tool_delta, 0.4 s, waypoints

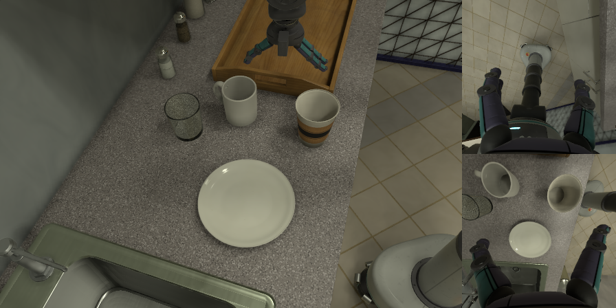R 53 444 481, 2 99 12, 98 0 -18, 83, tips 0 -64 87, 8 66 87, -8 66 87. L 383 443 162, 0 100 0, -69 0 73, 83, tips 0 50 96, 8 -49 97, -8 -49 97. Camera 1607, -7 82 56, 100 9 0

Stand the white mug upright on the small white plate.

R537444565513548462500t500509506i500501499m500501499 L500500500
